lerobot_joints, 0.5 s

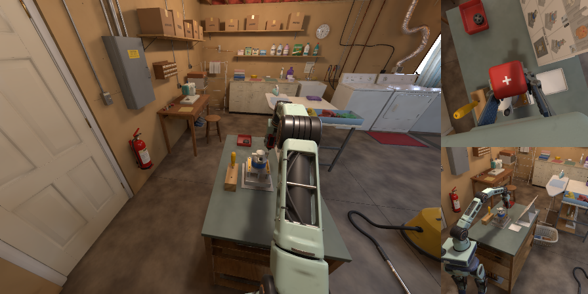R joints 21 52 -3 52 4 55 -6, 732 -274 245, 35 -11 -93, -30 -95 0, 41. Torso joints 446. Base. Camera 6 125 741, 82 -10 -56, -12 -99 0
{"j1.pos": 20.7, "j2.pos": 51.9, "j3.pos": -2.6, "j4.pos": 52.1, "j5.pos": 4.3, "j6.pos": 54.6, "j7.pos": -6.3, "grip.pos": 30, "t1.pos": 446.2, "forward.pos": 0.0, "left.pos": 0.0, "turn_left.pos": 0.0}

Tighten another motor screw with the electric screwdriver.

{"j1.pos": 20.7, "j2.pos": 52.8, "j3.pos": -2.6, "j4.pos": 51.9, "j5.pos": 4.3, "j6.pos": 54.3, "j7.pos": -6.2, "grip.pos": 23, "t1.pos": 445.8, "forward.pos": -0.2, "left.pos": -0.1, "turn_left.pos": 0.0}
